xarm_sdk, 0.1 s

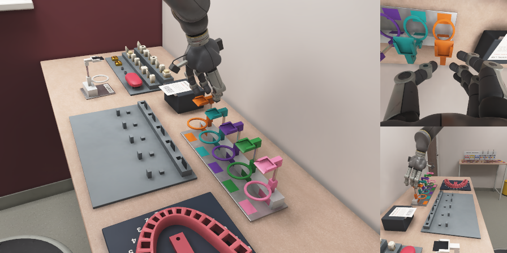R 702 343 1020, 25 21 -94, -57 82 3, 28, tips 0 -27 176, 30 38 178, 0 24 178, -30 38 178. Base. Camera 722 -516 1463, -8 83 -56, 99 12 4
arm.set_servo_cartesian([702.0, 343.3, 1019.6, 178.2, 19.1, -145.9])
arm.set_gripper_position(156)
arm.move_thumb(0.0, -26.9, 175.8)
arm.move_index(30.3, 38.1, 178.1)
arm.move_middle(0.0, 24.3, 177.8)
arm.move_ring(-30.3, 38.1, 178.1)
base.move(0.0, 0.0, 0.0)

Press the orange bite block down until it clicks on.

arm.set_servo_cartesian([701.1, 342.3, 1041.6, 178.2, 19.0, -145.9])
arm.set_gripper_position(154)
arm.move_thumb(0.0, -26.8, 175.9)
arm.move_index(30.3, 38.3, 178.1)
arm.move_middle(0.0, 24.1, 177.9)
arm.move_ring(-30.3, 38.3, 178.0)
